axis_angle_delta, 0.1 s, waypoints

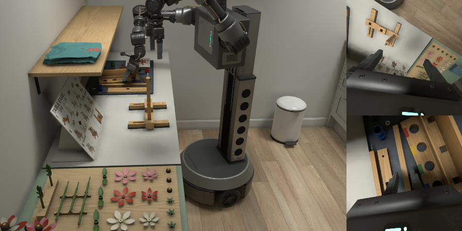R 575 -243 847, 48 -13 -87, -26 -97 0, 30. L 524 355 1221, 0 0 -100, 0 100 0, 110. Base. Camera 894 1737 1734, -27 -82 -51, -95 31 1

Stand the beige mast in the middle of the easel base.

right position: 0.0 0.2 -2.9; rotation: 0.57 0.19 -0.79 0.3
left position: 0.0 0.0 0.0
base: 0.0 0.0 0.0
